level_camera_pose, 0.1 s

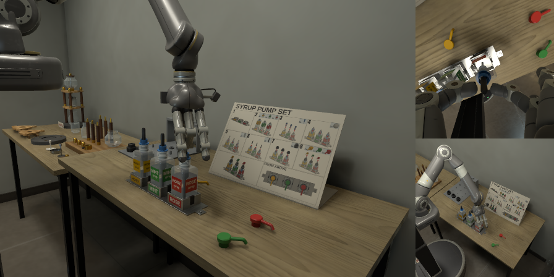R -57 205 753, 2 100 -4, 30 -5 -95, 21, tips 0 -25 157, 30 102 173, 0 20 160, -30 103 173. Base. Camera 381, 1 23 97, 100 -3 0
R486551438502600496530495405021t500500500i500500500m500500500r500500500 B500500500

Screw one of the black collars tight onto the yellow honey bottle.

R486551438502600496530495405027t500498500i500514490m500504500r500515490
